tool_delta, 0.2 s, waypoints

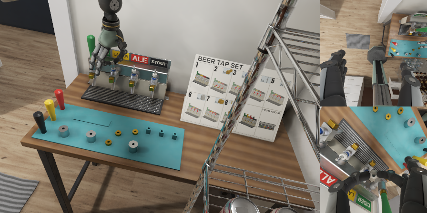R -136 456 748, 0 100 -1, -74 0 -67, 13, tips 0 -16 129, 23 79 144, 0 14 130, -23 78 145. L -573 128 760, 0 100 0, 98 0 -17, 126, tips 0 76 145, 23 -74 147, 0 -74 147, -23 -74 147. Base. Camera 671, 8 66 75, 99 -12 0

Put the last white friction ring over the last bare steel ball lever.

R462473503500500514487t500503498i500500500m500494498r500500500 L501499500500500500500 B500500500
